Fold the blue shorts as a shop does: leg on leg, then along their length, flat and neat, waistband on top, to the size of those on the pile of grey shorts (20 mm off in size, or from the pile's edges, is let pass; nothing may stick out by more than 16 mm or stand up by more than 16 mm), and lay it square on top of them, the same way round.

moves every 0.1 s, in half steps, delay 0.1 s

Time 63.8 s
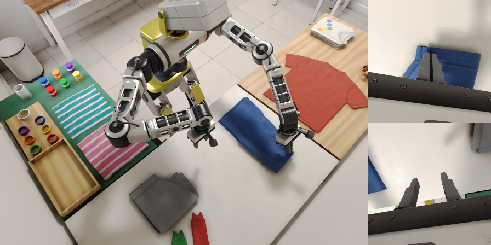C559 R513734364500600499426500433044e442679349 L613755363526592472422503437003e580685445

L494484503508526494500
L493486504508528494500
L492486503508530494512
L493486504507530493500
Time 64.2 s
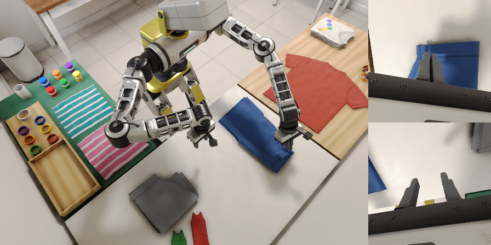C559 R513734364500600499426500433044e442679349 L612752363524593472412509454003e582683446

L493486504509530492505
L492486503510532493500
L493488501510532493503e499488501
L493488501509532492500e499482499
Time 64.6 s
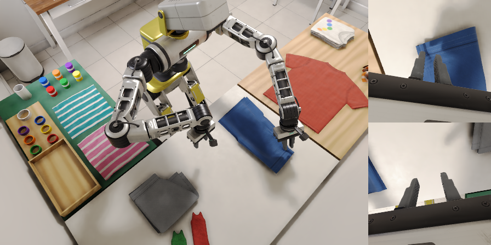C559 R513734364500600499426500433044e442679349 L610749364523593472404517477022e583681448

L492488503509532492504e503488503
L492490503510532493500e500492500
L493492501510532493503e500498500
L493490499510534493500e497496500
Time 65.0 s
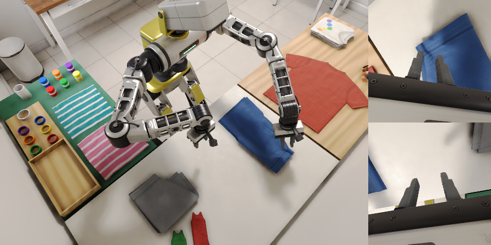C559 R513734364500600499426500433044e442679349 L608746364522594473403524506029e583678448

L492492500510532493503
L493492499509532492500
L493496499509532492503
L494496497510530493500
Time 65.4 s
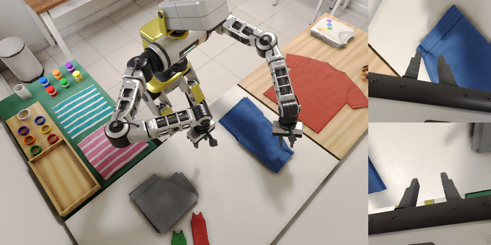C559 R513734364500600499426500433044e442679349 L607745364521594474408528528035e583677448

L494496497508528494503
L493496496507528493500
L494498497507526493503
L494498497507524493500
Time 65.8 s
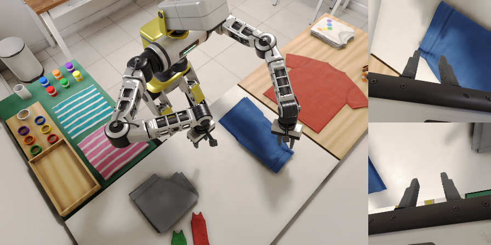C559 R513734364500600499426500433044e442679349 L605744364521595476418530549041e582677447

L496498496506524494500
L496498496507522496500
L496500496507520496503
L496500496504518496500
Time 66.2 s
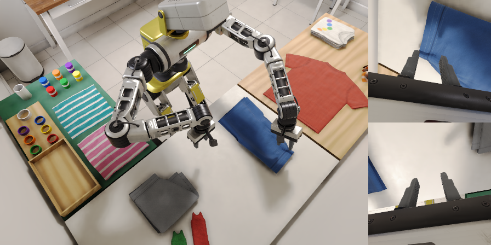C559 R513734364500600499426500433044e442679349 L604743363521595477429530564044e581678445

L499500496504516496500
hold
hold
hold
